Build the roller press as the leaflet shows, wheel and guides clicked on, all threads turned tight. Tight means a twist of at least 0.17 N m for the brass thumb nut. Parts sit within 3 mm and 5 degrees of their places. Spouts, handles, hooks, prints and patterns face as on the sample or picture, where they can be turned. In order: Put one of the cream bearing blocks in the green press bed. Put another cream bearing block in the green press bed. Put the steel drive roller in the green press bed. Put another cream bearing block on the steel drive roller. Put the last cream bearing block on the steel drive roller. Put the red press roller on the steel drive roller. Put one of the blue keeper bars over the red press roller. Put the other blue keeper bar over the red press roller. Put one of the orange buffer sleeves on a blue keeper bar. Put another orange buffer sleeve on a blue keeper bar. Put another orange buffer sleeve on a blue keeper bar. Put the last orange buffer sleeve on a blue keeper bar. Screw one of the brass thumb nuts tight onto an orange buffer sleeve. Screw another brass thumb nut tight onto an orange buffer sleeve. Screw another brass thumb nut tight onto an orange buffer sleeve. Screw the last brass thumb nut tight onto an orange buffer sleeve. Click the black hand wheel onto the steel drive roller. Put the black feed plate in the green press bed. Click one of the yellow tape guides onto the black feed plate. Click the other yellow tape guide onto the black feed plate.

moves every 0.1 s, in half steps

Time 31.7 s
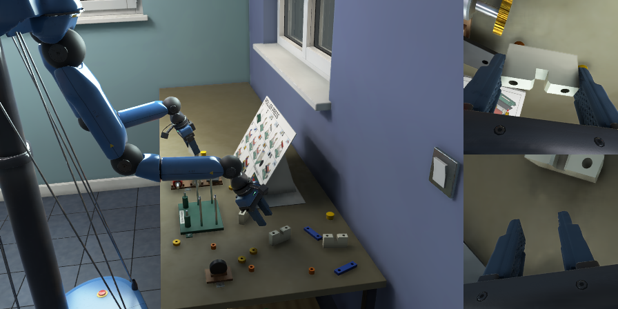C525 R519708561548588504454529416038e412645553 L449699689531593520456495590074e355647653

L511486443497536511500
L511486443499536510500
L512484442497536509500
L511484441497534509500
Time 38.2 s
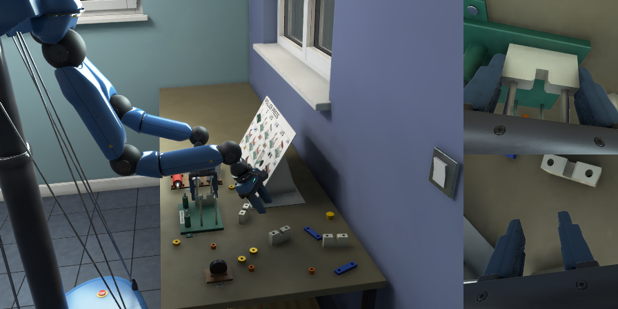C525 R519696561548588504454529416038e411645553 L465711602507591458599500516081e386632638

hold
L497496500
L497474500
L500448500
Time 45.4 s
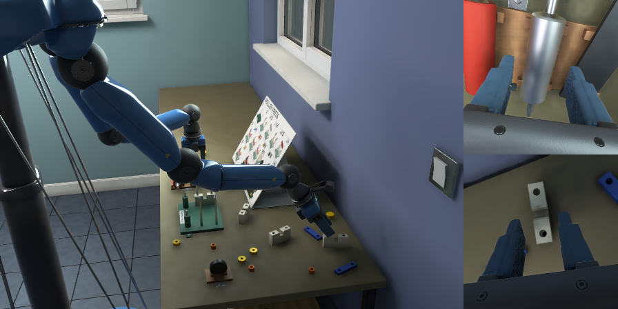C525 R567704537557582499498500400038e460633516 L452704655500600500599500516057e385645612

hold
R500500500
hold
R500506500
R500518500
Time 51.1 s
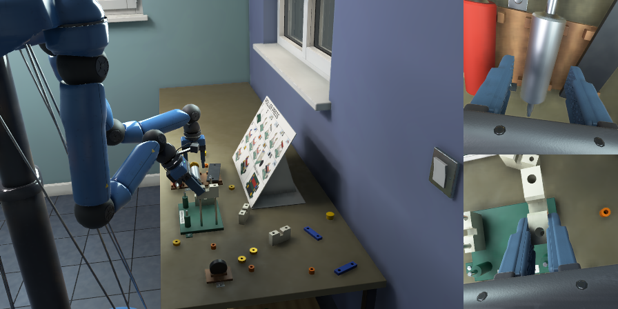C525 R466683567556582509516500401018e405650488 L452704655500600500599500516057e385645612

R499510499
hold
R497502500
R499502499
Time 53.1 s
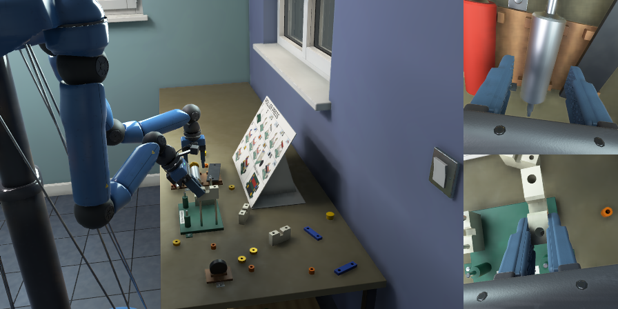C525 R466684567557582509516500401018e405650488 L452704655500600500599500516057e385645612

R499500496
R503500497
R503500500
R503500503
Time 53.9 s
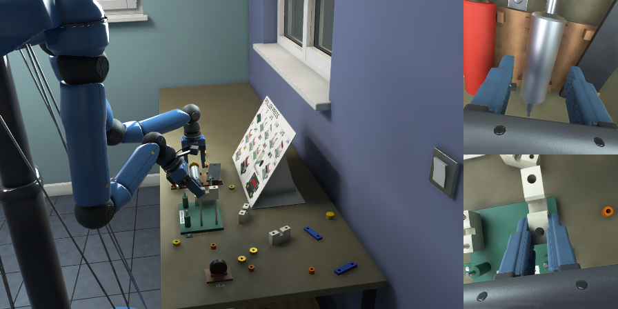C525 R466685567557582509516500401018e405650488 L452704655500600500599500516057e385645612

hold
R501502499
R500504500
R500502500
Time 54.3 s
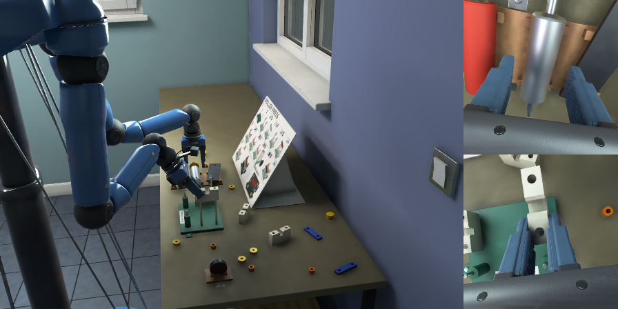C525 R466685567557582509516500401018e404649488 L452704655500600500599500516057e385645612

hold
hold
R500502500 L500502500
R500518500 L500514503
R499534499 L499528504500502500500
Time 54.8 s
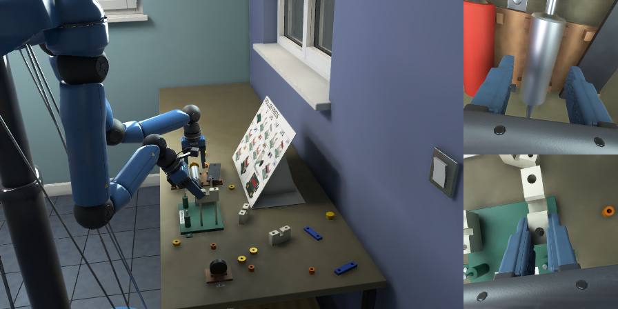C525 R466687567557582509516500401018e404649487 L452705655500600500599500516057e385645612

R499544499 L499536504
R500548500 L499538501
R500548500 L500534500
R500546500 L500528500500500500475
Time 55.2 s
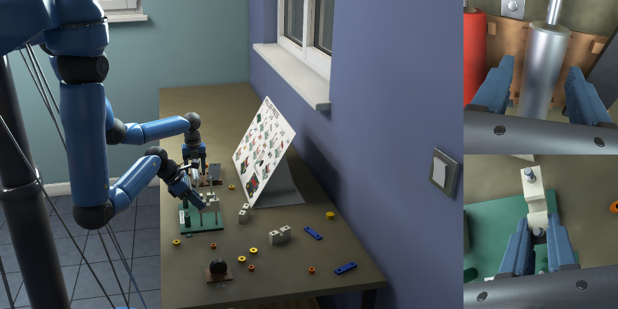C525 R466698567557582509516500401018e404649487 L452714656500600500599500515057e386645613

R499546499 L500514500
R500546500 L499504499
R500542500
R499534499501500501510
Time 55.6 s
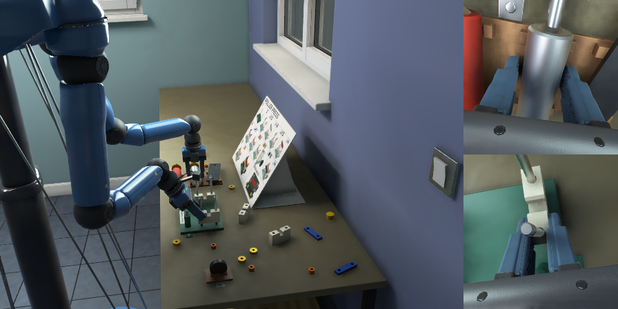C525 R466707567557582509516500401018e404649487 L452716656500600500599500515047e386645613

R499518499
hold
hold
L500500500500500500492
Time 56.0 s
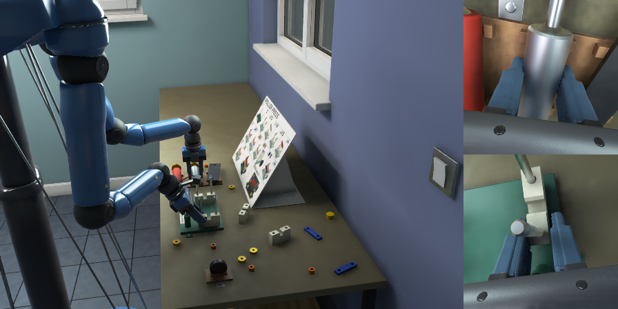C525 R466710567556582509516501401028e404649487 L452716656500600500599500515037e386645613

hold
R500500500 L500496500
L500476500
R500496500 L500450500
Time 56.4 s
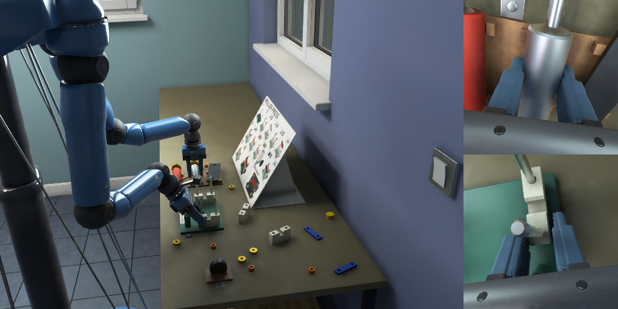C525 R466710567556582509516500401028e404649487 L452712656500600500599500515037e385645613

R500472500 L500430500
R499448499 L501420499
R499430499 L503416494
R500420500 L506422489500500497500
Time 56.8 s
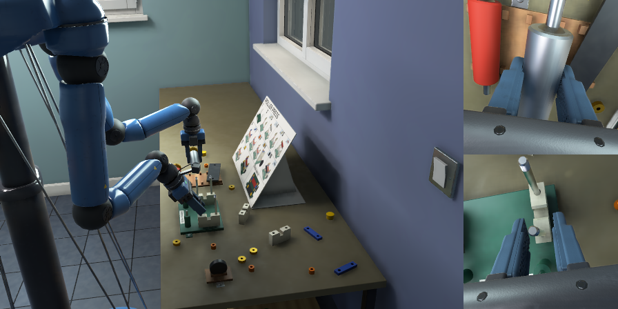C525 R466698567556582510516501401028e404649486 L452695655500600500599500515037e385645612

R500416500 L514434466503500491500
R503418500500502500540 L524446439504500487500
R517428494506506506540 L532462419504500484500
R531444488511512514540 L533476409503500483500
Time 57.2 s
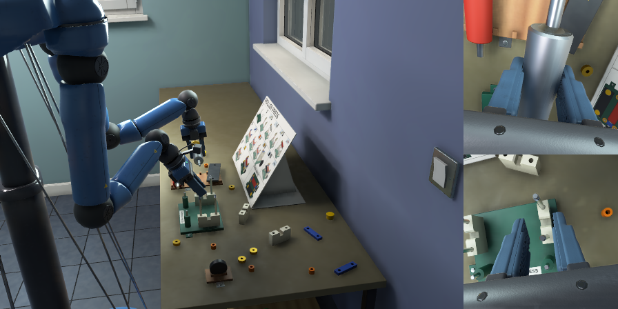C525 R468681566553584510513504401029e404650488 L458685641511599503598489515037e382647607

R544472484516518518540 L533482406503500486500
R551498486519520521540 L532484405503500489500
R552514484517522523540 L528484404500500492500
R554518483517522523530 L523482405500500494500
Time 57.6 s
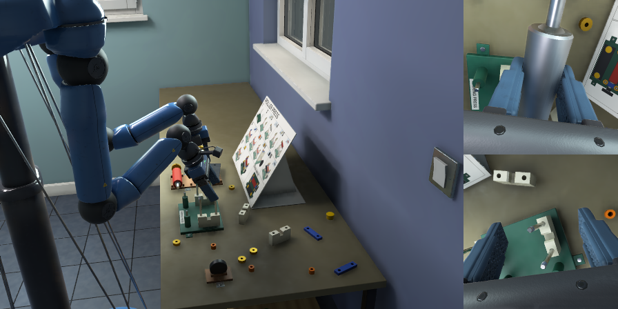C525 R479681562541590515495518402086e405650495 L464682619518598505597481515037e379648601

R552520481517522523500 L519482404500500500500
R551520483516524524500 L516484401497500506500
R551520483514524525500 L512486400496500510500
R552520484513524524500 L509494405497500511500
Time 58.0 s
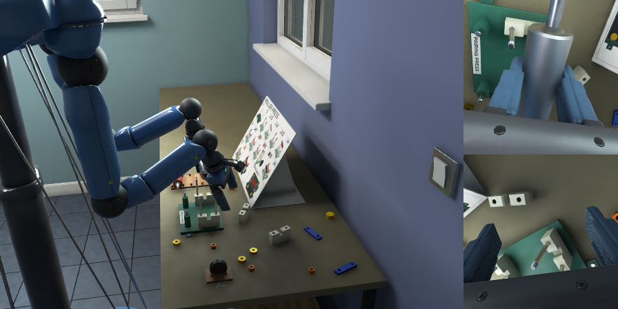C525 R491686558526594520473527408094e411650502 L467679597514599504598486516037e383647596

R552520481513524524500 L507528422496500513500
R551520483511522525500 L504562445494500514500
R551520483509522525500 L498582473496500513500
R552518484509524525500 L497584494496500510500
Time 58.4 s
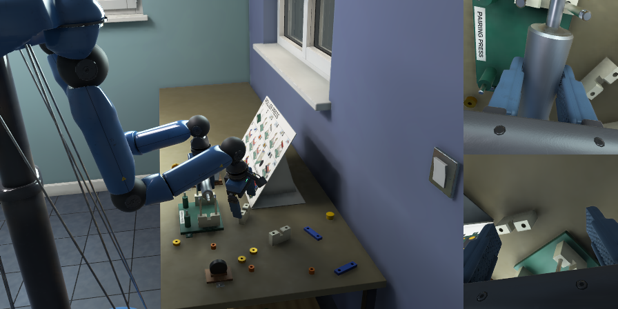C525 R503691554511596525452527417094e423649507 L468694587504600501599496516037e387646593

R552518484509524525500 L499568501497500509500
R551518483507524527500 L499542501497500506500
R551518483507524527500 L497518500
R551518483506524525500 L497504500
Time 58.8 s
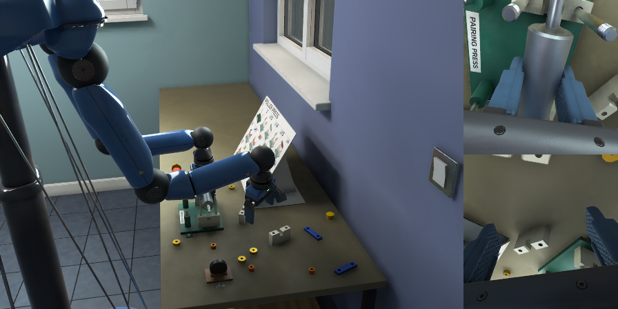C525 R513695551498595530435521427094e438645510 L468702587500600500599500516037e388646594

R551516483504524527500
R551516483503524528500
R549518484502522527500
R547520484502520524500
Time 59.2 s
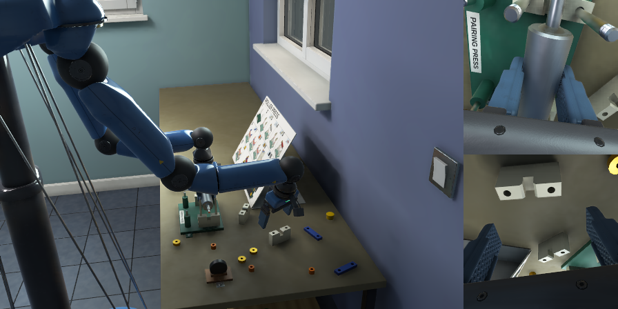C525 R525699548483592534419507441094e457637510 L468702587500600500599500516037e388646594

R531526488500514517500
R516528493499508510500
R506518497
hold
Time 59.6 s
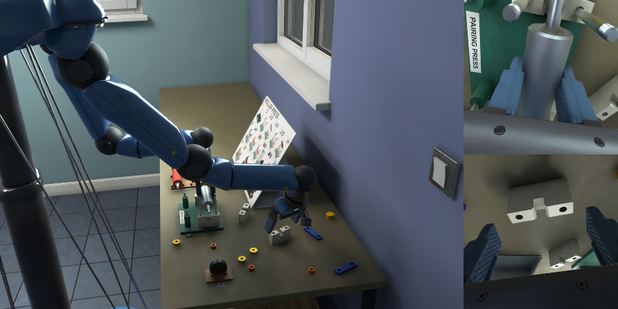C525 R530704546477590536415499447094e467629511 L468702587500600500599500516037e388646594

hold
R497500500
hold
hold
L500498500
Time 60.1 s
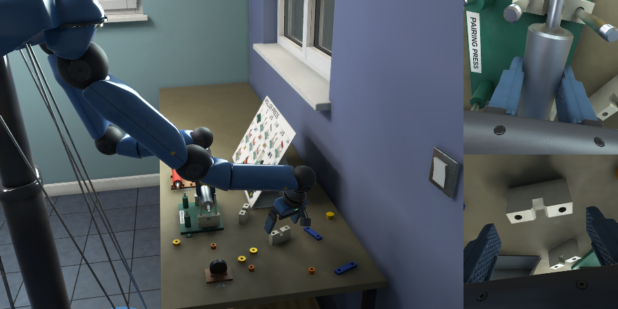C525 R529704546478591536415500447094e467629511 L468702587500600500599500516037e388646594

L499500501500502500500
L497502500
L497506500
L500508500
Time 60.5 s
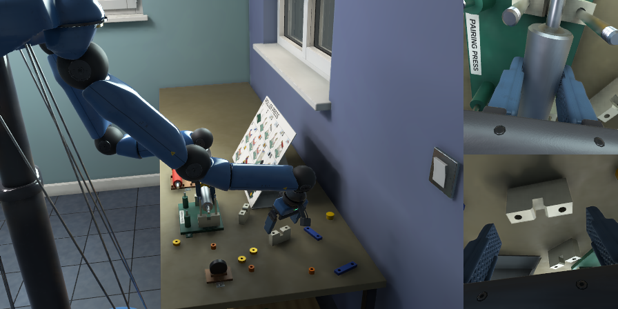C525 R529704546478591536415500447094e467629511 L467703587500600500599500515037e388646594

L500508500
L500506500
L499508499
L499508499
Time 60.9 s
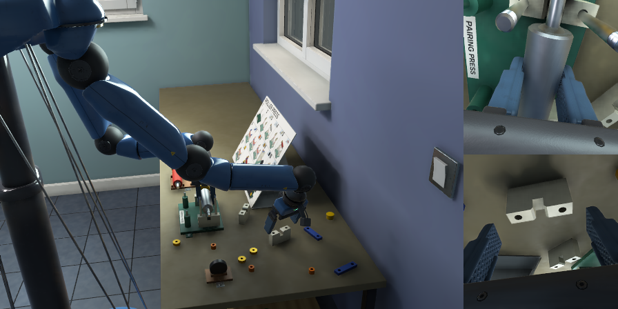C525 R529704546478591536415500447094e467629511 L467706587500600500599500515037e388646594

L500506500
L500506500
L500508500
L500508500
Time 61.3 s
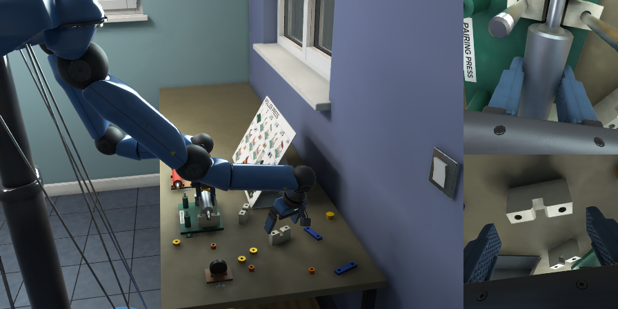C525 R529704546478591536415500447094e467629511 L467708587500600500599500515037e388646594

L500508500
L499508499
L497508500
L497504500
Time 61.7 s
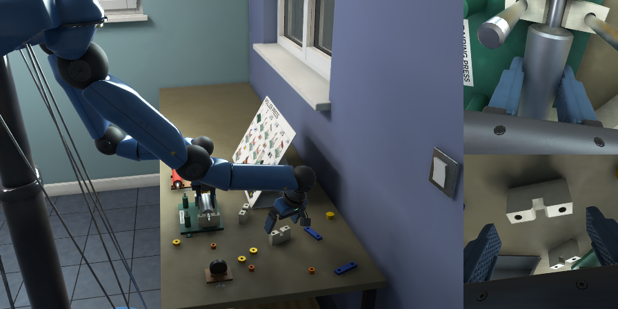C525 R529704546478591536415500447094e467629511 L467711587500600500599500515037e388646594

L500500500
hold
hold
hold
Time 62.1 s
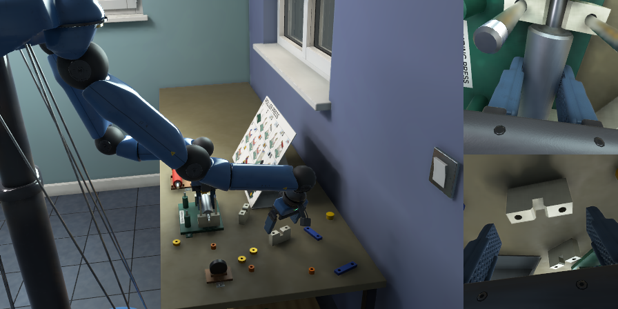C525 R529704546478591536415500447094e467629511 L467711587500600500599500515037e388646594

R497510503 L500498500500500500510
R496524504
R496530504
R499532501
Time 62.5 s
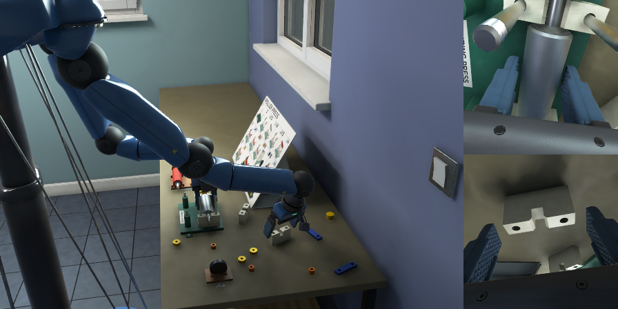C525 R529710547477591536415500447094e468628511 L468711587500600500599500515047e388646594

R501528501
R500522500500500500474 L497496500
R500512500 L497476500
L500454500
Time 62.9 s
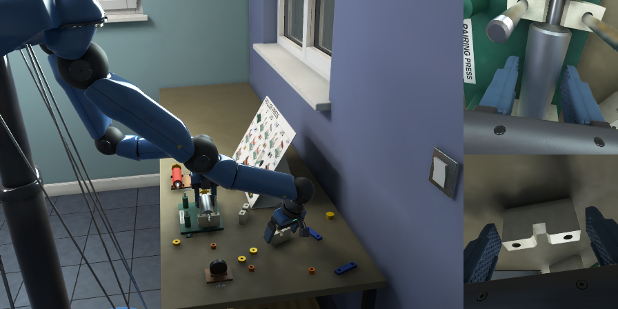C525 R529714547477591536415500447085e472624512 L467707587500600500599500515047e388646594

L500436500
L500424500
L499422499
L499424501500500500510
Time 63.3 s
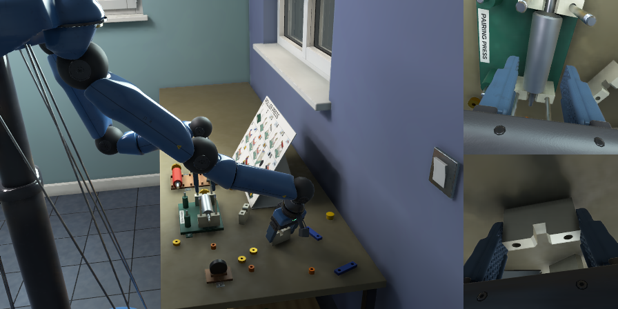C525 R529714547477591536415500447074e472624512 L467693587500600500599500515047e388646594

R500498500500500500491 L496426513500500497500
R500494500 L490434527501500496500
R499476501 L481466554503500491500
R494456503 L471500578504500484500
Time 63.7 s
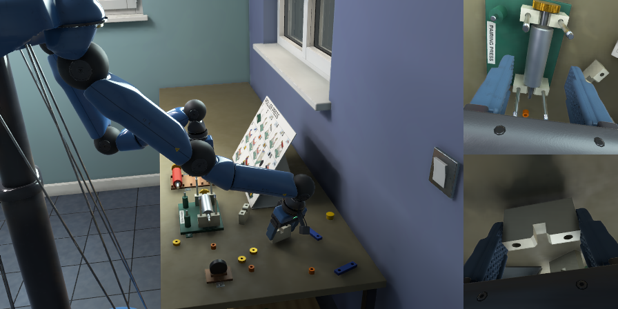C525 R529710547477591536415500447074e470626512 L465680596506600501599494515057e386646595

R475450509500504500500 L467518582504500484500
R455452514500508500500 L469524577504498487500
R439454522500512500500 L468528575504498490500
R428454527500514500500 L464530579504500493500
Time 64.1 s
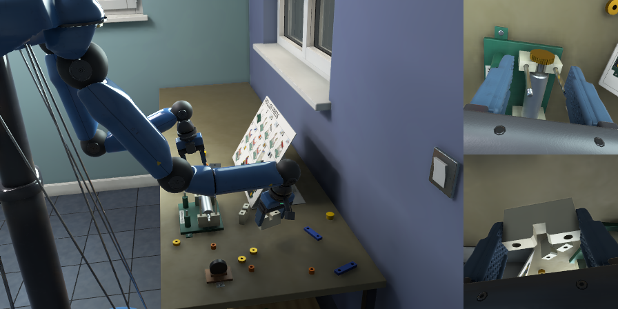C525 R519699550481591537411500454074e455638511 L457686614516599503598484515057e374649598

R421452529501514501500 L460532584
R418450529501516501500 L455534585
R417452530501516501500 L451534581501500504500
R417452530501516501500 L447532580499500510500
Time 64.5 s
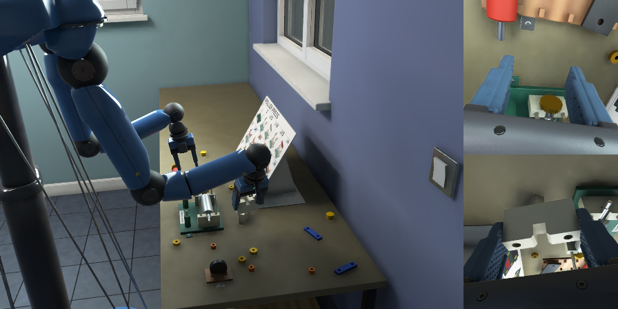C525 R501688557486591539406501465074e436646509 L447694633514599503598485515057e367650599

R418450529501516501500 L445532581497500514500
R420450530500516503500 L444532580497498517500
R420452530500514503500 L450540568497498517500
R418452532501514501500 L459554553497500514500
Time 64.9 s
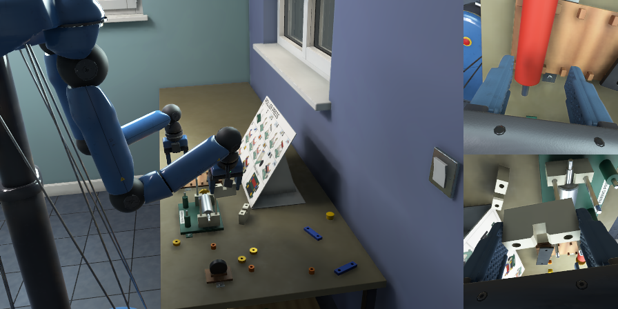C525 R483677563491591540403500476074e422649506 L436702649503600500599497516057e369650602

R424466529501514501500 L475556534500500508500
R434494524501512501500 L489548514501500504500
R455518514501510501500 L497530503
R480530506 L501512499
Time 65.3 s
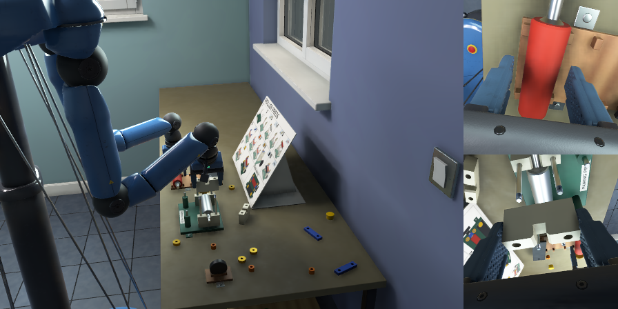C525 R471676568494591541401500484074e412650502 L433711652500600500599500516057e370650604

R496528501
R503514500
hold
hold
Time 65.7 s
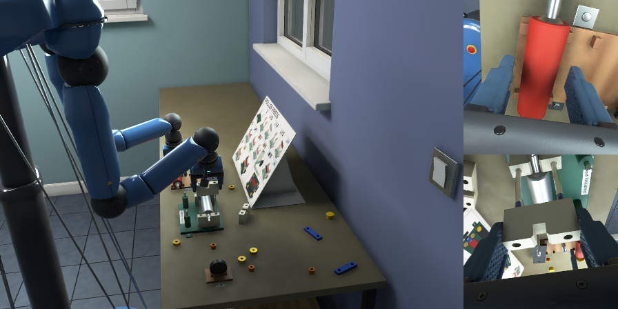C525 R471680568493591542401500485074e411650501 L433712652500600501599500516057e370650604

hold
R500500500
R499502501
R499506501
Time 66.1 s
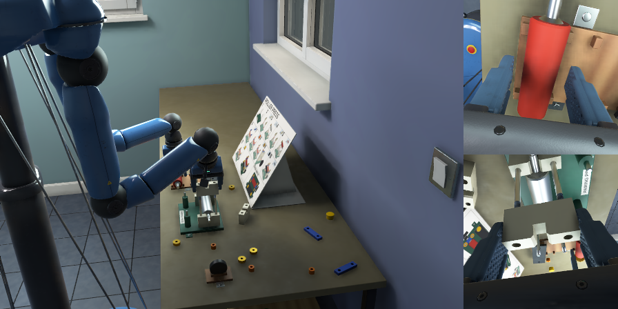C525 R470680568494591542401500485074e411650501 L433711652500600501599500516057e370650604

R500508500
R500508500
R500508500
R500506500
